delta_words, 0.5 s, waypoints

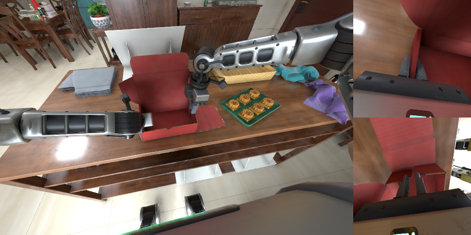R 70 368 357, -7 100 0, 19 2 -98, 17. L -153 410 325, -11 76 64, 98 -1 18, 13. Base. Head -12 50. Camera 438, 0 77 64, 100 0 0

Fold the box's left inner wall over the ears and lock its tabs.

R down 4 near 1 tipnear 1 open 2 L left 4 down 1 away 2 tipaway 2 tipleft 1 close 1 B500500500 E501500
